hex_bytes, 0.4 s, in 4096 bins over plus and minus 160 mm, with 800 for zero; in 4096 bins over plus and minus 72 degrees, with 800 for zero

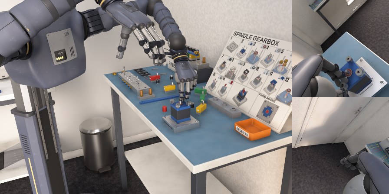R -25 192 729, 0 100 0, 87 0 -49, 96, tips 15 -12 123, 21 106 124, 4 106 125, -13 107 122, -28 104 102. L 121 466 1119, 0 100 1, -25 -1 97, 7, tips 14 -35 124, 24 -56 126, 7 -57 125, -10 -42 57, -22 -41 52. Base. Camera 575, -2 38 92, 100 5 0

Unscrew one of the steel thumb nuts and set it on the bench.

8008008008008008000008008008008008008008008008008008008008008008008047FF800804805505FFF800800800800800800800800800800800800800800800800800800
